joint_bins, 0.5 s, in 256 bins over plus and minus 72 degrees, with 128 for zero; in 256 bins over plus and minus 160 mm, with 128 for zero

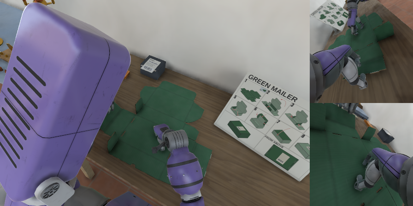R joints 57 32 -34 114 45 -75 -3, 489 -77 -1, 2 1 -100, 68 73 2, 25, tips 18 19 106, 16 74 108, 6 44 74, -10 40 66. L joints 66 54 -32 107 83 -79 -39, 471 212 44, -2 7 -100, -29 95 7, 8, tips 15 -16 108, 20 -35 72, 6 -44 74, -10 -40 66. Torso joints 354. Base. Camera 88 -220 788, 58 26 -77, 48 -88 6

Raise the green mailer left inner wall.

128 128 128 128 128 128 128 78 129 128 128 128 128 127 128 128 128 128 128 128 143 115 115 135 111 114 150 14 128 128 128 128 128 128 128 128 128 128 128 128 128 128 128 128
